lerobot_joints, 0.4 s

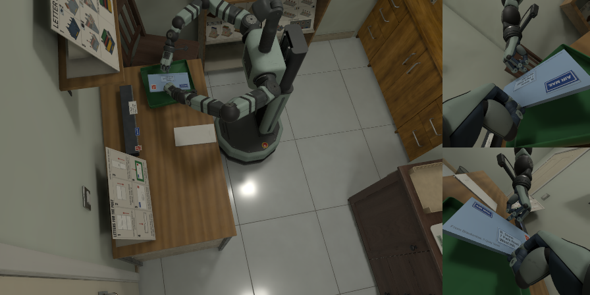R joints 92 48 91 96 38 -12 -98, 559 -98 915, 14 26 -96, 44 85 29, 0, tips 18 37 67, 14 40 104, 5 36 62, -8 33 55. L joints 118 32 48 98 6 -9 -73, 560 32 916, 15 -24 -96, -47 83 -28, 0, tips 18 -37 68, 14 -40 104, 5 -37 63, -8 -34 55. Torso joints 654. Base. Camera 588 1042 2589, -13 -35 -93, -98 19 7
{"right_j1.pos": 91.8, "right_j2.pos": 48.4, "right_j3.pos": 90.7, "right_j4.pos": 96.1, "right_j5.pos": 38.4, "right_j6.pos": -12.0, "right_j7.pos": -98.1, "right_grip.pos": 0, "right_thumb_x.pos": 18.0, "right_thumb_y.pos": 37.0, "right_thumb_z.pos": 67.4, "right_index_x.pos": 14.5, "right_index_y.pos": 39.7, "right_index_z.pos": 104.5, "right_middle_x.pos": 5.2, "right_middle_y.pos": 36.2, "right_middle_z.pos": 62.1, "right_ring_x.pos": -8.2, "right_ring_y.pos": 33.4, "right_ring_z.pos": 55.4, "left_j1.pos": 118.1, "left_j2.pos": 32.2, "left_j3.pos": 47.6, "left_j4.pos": 98.4, "left_j5.pos": 5.8, "left_j6.pos": -9.4, "left_j7.pos": -73.3, "left_grip.pos": 0, "left_thumb_x.pos": 18.0, "left_thumb_y.pos": -37.1, "left_thumb_z.pos": 67.6, "left_index_x.pos": 14.5, "left_index_y.pos": -39.8, "left_index_z.pos": 104.5, "left_middle_x.pos": 4.9, "left_middle_y.pos": -36.7, "left_middle_z.pos": 62.9, "left_ring_x.pos": -8.2, "left_ring_y.pos": -33.6, "left_ring_z.pos": 55.2, "t1.pos": 653.6, "forward.pos": 0.0, "left.pos": 0.0, "turn_left.pos": 0.0}

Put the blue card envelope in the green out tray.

{"right_j1.pos": 91.8, "right_j2.pos": 47.8, "right_j3.pos": 90.8, "right_j4.pos": 96.4, "right_j5.pos": 38.2, "right_j6.pos": -11.8, "right_j7.pos": -97.7, "right_grip.pos": 0, "right_thumb_x.pos": 18.5, "right_thumb_y.pos": 37.2, "right_thumb_z.pos": 68.1, "right_index_x.pos": 11.5, "right_index_y.pos": 59.2, "right_index_z.pos": 108.0, "right_middle_x.pos": 5.0, "right_middle_y.pos": 36.7, "right_middle_z.pos": 62.8, "right_ring_x.pos": -8.3, "right_ring_y.pos": 33.1, "right_ring_z.pos": 55.7, "left_j1.pos": 118.0, "left_j2.pos": 31.9, "left_j3.pos": 47.9, "left_j4.pos": 98.5, "left_j5.pos": 5.4, "left_j6.pos": -9.3, "left_j7.pos": -73.1, "left_grip.pos": 0, "left_thumb_x.pos": 18.4, "left_thumb_y.pos": -37.3, "left_thumb_z.pos": 68.2, "left_index_x.pos": 11.5, "left_index_y.pos": -58.7, "left_index_z.pos": 107.5, "left_middle_x.pos": 5.1, "left_middle_y.pos": -36.8, "left_middle_z.pos": 62.7, "left_ring_x.pos": -8.2, "left_ring_y.pos": -33.6, "left_ring_z.pos": 55.1, "t1.pos": 653.6, "forward.pos": -0.1, "left.pos": -24.1, "turn_left.pos": 0.0}
